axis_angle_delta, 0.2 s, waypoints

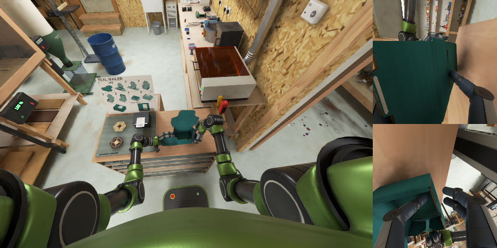R 466 -93 958, -34 46 -82, -94 -10 33, 30, tips 0 -23 145, 12 23 147, -12 24 146. L 490 58 967, 13 -98 13, 0 -13 -99, 54, tips 0 36 146, 12 -35 147, -12 -35 147. Base. Camera 101 -6 1761, 52 -5 -85, -9 -100 0

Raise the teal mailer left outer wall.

right position: 0.0 0.0 0.0; gripper: 1.4; thumb: 0.0 0.8 0.0; index: 0.0 -0.9 0.0; middle: 0.0 -0.9 0.0
left position: 0.0 0.0 0.0; rotation: 0.84 -0.11 -0.54 0.9; gripper: 5.4; thumb: 0.0 0.0 -0.1; index: 0.0 0.0 0.0; middle: 0.0 0.0 0.0
base: 0.0 0.0 0.0
